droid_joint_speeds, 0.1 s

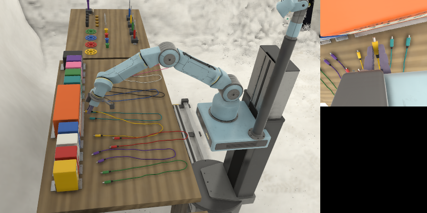R joints 1 54 2 67 -13 38 -7, 791 4 105, 43 0 -90, -1 -100 0, 11. Torso joints 539. Base. Camera 719 1279 1138, -18 -77 -62, -98 17 7

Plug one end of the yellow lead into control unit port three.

[-0.01, 0.05, -0.01, 0.02, 0.01, -0.07, 0.03, 1.00, -0.001, 0.000, 0.000, 0.00]
